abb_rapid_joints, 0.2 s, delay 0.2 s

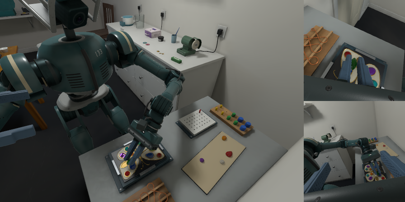R joints 45 49 5 107 -52 88 -24, 389 -228 1127, 11 97 -19, 99 -12 -6, 110. L joints 65 25 -64 95 -93 60 -25, 483 -63 865, 7 -75 -65, -100 -9 0, 14. Torso joints 266. Base. Camera 727 -182 1339, -57 51 -64, 67 74 0
T_ROB_R: MoveAbsJ [45.5,49.1,5.3,106.8,-52.4,87.6,-24.3], vmax, fine, tool0;
T_ROB_R: g_MoveTo 110.0;
T_ROB_L: MoveAbsJ [64.9,24.5,-63.9,95.0,-92.7,60.4,-25.3], vmax, fine, tool0;
T_ROB_L: g_MoveTo 13.6;
Set_torso [266.0];
Set_base [0.0,0.0,0.0];

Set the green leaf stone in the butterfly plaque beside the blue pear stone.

T_ROB_L: MoveAbsJ [64.1,23.1,-65.0,96.0,-93.8,59.6,-24.9], vmax, fine, tool0;
T_ROB_L: g_MoveTo 8.8;
Set_base [-0.2,0.0,0.0];
